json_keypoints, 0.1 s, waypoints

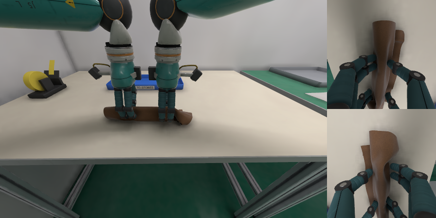R 469 -8 27, 1 1 -100, -100 2 -1, 39, tips 0 -28 146, 12 27 147, -12 27 147. L 475 101 27, 1 2 -100, 100 -2 1, 23, tips 0 21 145, 12 -19 146, -12 -18 147. Base. Head 0 34. Camera 195 0 224, 83 0 -56, 0 -100 0
{"right": {"points": [468.4, -9.1, 147.2, 498.7, -8.4, 27.5, 440.2, -7.3, 27.0], "thumb": [0.0, -28.3, 145.7], "index": [11.5, 27.3, 146.8], "middle": [-11.5, 27.4, 146.6]}, "left": {"points": [473.2, 99.4, 147.4, 495.8, 101.1, 27.6, 453.3, 101.8, 27.2], "thumb": [0.0, 21.1, 144.9], "index": [11.5, -19.4, 146.4], "middle": [-11.5, -17.7, 146.6]}, "base": [0.0, 0.0, 0.000], "head": [0.001, 0.600]}

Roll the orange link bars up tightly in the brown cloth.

{"right": {"points": [467.4, -8.2, 149.2, 508.7, -8.9, 29.2, 426.2, -6.8, 29.2], "thumb": [0.0, -44.1, 145.7], "index": [11.5, 43.0, 146.7], "middle": [-11.5, 42.3, 146.6]}, "left": {"points": [474.0, 99.4, 147.3, 504.6, 101.3, 27.6, 445.6, 102.2, 27.1], "thumb": [0.0, 32.6, 145.7], "index": [11.5, -31.0, 147.2], "middle": [-11.5, -30.3, 147.5]}, "head": [0.013, 0.588]}
